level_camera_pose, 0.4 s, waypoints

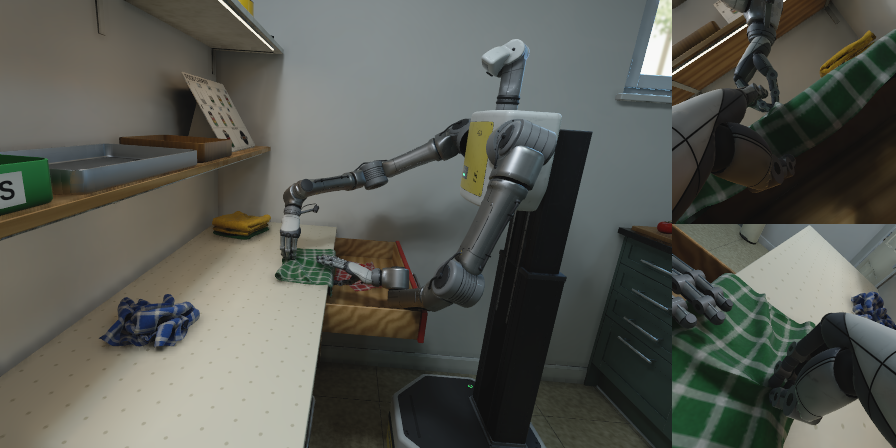R -131 479 1290, -2 100 -3, -4 -3 -100, 0, tips 18 45 133, 25 59 135, 6 57 135, -11 53 132. L 37 565 1254, -68 71 19, 68 71 -18, 89, tips 20 -55 130, 29 -155 105, 5 -165 110, -19 -157 105. Base. Camera 1313, 2 26 97, 100 -7 0
R467620572498600497496497400000t500500500i500500500m500500500r500500500 L509641564432571519568571482089t500500500i500500500m500500500r500500500 B500500500

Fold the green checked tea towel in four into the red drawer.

R467620572498600496496496400000t500506498i499494498m500497498r500501500 L509641564432571518568571481089r500501500
